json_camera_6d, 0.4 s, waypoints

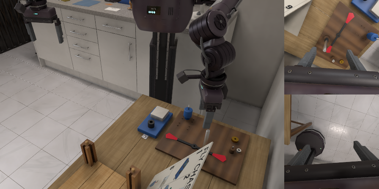R -384 -225 898, 1 80 60, -98 -10 15, 110. L 197 65 701, 0 79 61, 8 -61 79, 76. Base. Camera 1480, -1 -80 -60
{"right": {"position": [-0.384, -0.225, 0.898], "rotation": [-0.184, 0.591, -0.785, -0.983, -0.104, 0.152], "gripper": 0.110}, "left": {"position": [0.197, 0.065, 0.701], "rotation": [-0.997, -0.045, 0.066, 0.080, -0.606, 0.791], "gripper": 0.076}, "base": [0.000, 0.000, 0.000]}

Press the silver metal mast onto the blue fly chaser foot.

{"right": {"position": [-0.384, -0.225, 0.898], "rotation": [-0.184, 0.592, -0.784, -0.983, -0.104, 0.153], "gripper": 0.110}, "left": {"position": [0.208, 0.080, 0.681], "rotation": [-1.000, -0.010, 0.028, 0.028, -0.603, 0.797], "gripper": 0.076}, "base": [0.000, 0.000, 0.000]}
